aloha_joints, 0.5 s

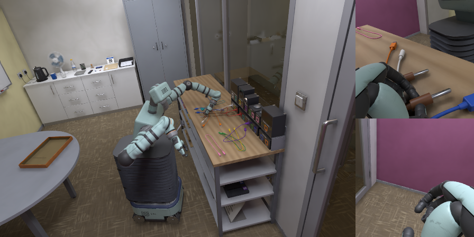R joints 137 129 -82 131 -153 128 -110, 427 -478 243, 52 6 -85, 10 -99 0, 15, tips 14 20 90, 14 59 92, 6 36 62. L joints 116 74 -131 66 -157 -117 -50, 485 379 3, -58 1 -81, 2 100 0, 3, tips 15 -26 91, 16 -46 93, 5 -37 56. Torso joints 96. Base. Camera 595 -1431 1013, -17 85 -49, 98 12 -13
[2.027, 1.299, -2.285, 1.155, -2.734, -2.045, -0.869, 0.03, 0.015, -0.026, 0.091, 0.016, -0.046, 0.093, 0.005, -0.037, 0.056, 2.393, 2.244, -1.432, 2.284, -2.669, 2.239, -1.927, 0.19, 0.014, 0.020, 0.090, 0.014, 0.059, 0.092, 0.006, 0.036, 0.062, 0.096, 0.000, 0.000, 0.000]

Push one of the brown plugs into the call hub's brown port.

[2.076, 1.283, -2.283, 1.026, -2.587, -2.273, -0.718, 0.00, 0.019, -0.051, 0.075, 0.022, -0.023, 0.073, 0.005, -0.038, 0.053, 2.393, 2.245, -1.432, 2.284, -2.669, 2.239, -1.927, 0.19, 0.014, 0.019, 0.090, 0.014, 0.060, 0.092, 0.006, 0.036, 0.062, 0.096, 0.000, 0.000, 0.000]
